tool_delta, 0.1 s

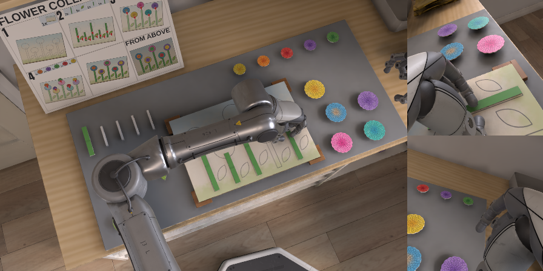R 470 930 444, -28 96 -5, -16 0 99, 40, tips 13 12 129, 16 89 130, 7 47 80, -11 44 72. L 224 1057 345, 6 96 -29, -91 -7 -41, 5, tips 17 -35 123, 19 -66 122, 6 -47 80, -11 -44 71. Base. Camera 1089, 0 95 31, 100 0 0

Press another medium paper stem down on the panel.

R500500500500500500501t500499500i499500500m500500500r500500500 L501507489500500500501t500500500i499499502m500500500r500500500 B500500500
